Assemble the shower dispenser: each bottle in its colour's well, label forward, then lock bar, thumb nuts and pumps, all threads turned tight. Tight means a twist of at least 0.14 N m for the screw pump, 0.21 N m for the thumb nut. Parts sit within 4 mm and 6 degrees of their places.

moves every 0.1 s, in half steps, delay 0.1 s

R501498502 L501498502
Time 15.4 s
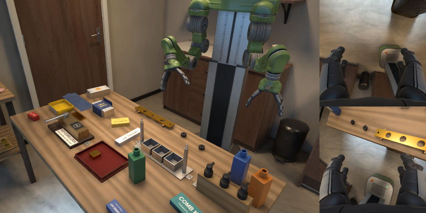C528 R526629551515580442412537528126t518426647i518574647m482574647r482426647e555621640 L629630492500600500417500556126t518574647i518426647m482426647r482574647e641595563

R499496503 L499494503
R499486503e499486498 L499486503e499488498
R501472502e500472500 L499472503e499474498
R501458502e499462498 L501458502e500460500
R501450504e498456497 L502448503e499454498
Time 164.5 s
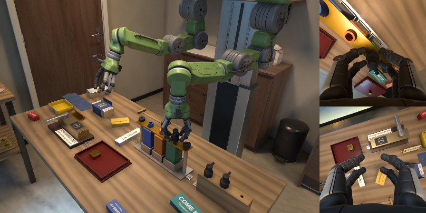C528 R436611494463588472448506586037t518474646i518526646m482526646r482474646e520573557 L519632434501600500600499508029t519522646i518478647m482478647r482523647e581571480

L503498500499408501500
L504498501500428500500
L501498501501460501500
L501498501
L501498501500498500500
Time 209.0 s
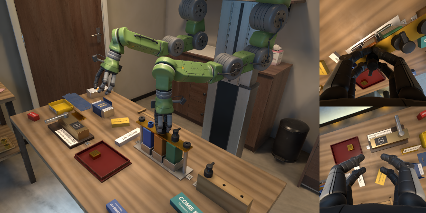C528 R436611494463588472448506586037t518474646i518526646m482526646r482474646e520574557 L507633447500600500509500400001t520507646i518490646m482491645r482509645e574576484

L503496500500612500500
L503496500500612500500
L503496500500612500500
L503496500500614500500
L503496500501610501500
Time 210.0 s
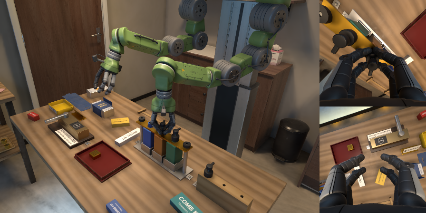C528 R436611494463588472448506586037t518474646i518526646m482526646r482474646e520574557 L507633447500600500400500505001t520507646i518490645m482491645r482509645e574584483

Lt499492496i500513494m500512495r500488494
Lt499491495i500514493r500487494
Lt499497498i500507497m500506497r500494497
L503496500500498500500t499510500i500494500m500493500r500507500
Lt499518501i500485501m500484501r500516501
L501496501500496500500t499519501i500483501m500482501r500517501
L503498503500484500500m500486501r500513501
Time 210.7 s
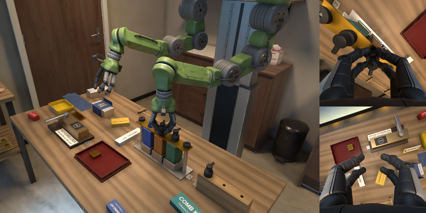C528 R436611494463588472448506586037t518474646i518526646m482526646r482474646e520574557 L506632446500600500400500505016t519516646i518484646m482485645r482515646e573583483

L504500501500466500500t500504500i500495500m500494500r500506500
L504500501500442500500m500499500r500501500
L504500501500420500500t500499500
L501500501500402500500
L501500501500392500500
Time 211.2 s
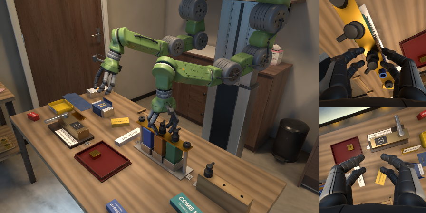C528 R436611494463588472448506586037t518474646i518526646m482526646r482474646e520574557 L507632447500600500407500463039t519528647i518473647m482472646r482527646e574582483

L501498501500388500500
L503498500500388500500
L503498500500388500500
L504500501500386500500
L503498503500386500500
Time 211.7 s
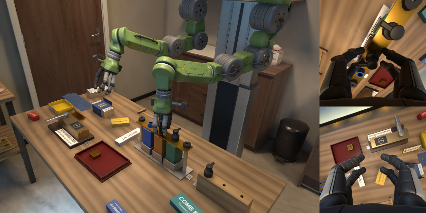C528 R436611494463588472448506586037t518474646i518526646m482526646r482474646e520574557 L506632447500600500484500401038t519527647i518473647m482472646r482527646e574577483

L500498500500388500500
L497498492500398500500
L494498486500412500500
L494498483500432500500
L493498485500452500500
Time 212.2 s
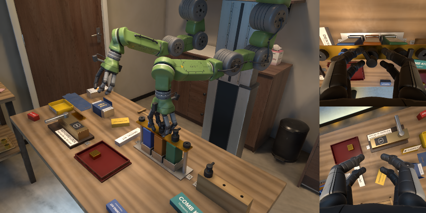C528 R436611494463588472448506586037t518474646i518526646m482526646r482474646e520574557 L506632445501600500573500432038t519527647i518473647m482472646r482527646e573571482

L496498490500474500500
hold
hold
L504498501499500501500
hold
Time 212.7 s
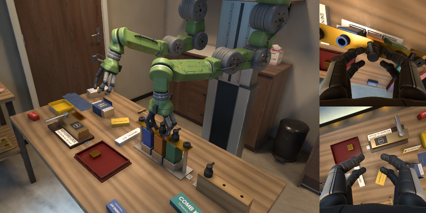C528 R436611494463588472448506586037t518474646i518526646m482526646r482474646e520574557 L504632443501600500587500450038t519527647i518473647m482472646r482527646e572570481

hold
L501498501t500497500i500503500m500502500r500498500
Lt500492500i500508500m500508500r500492500
L501498501500502500500t500488500i500512500m500511500r500489500
Lt500489500i500511500m500511500r500488500
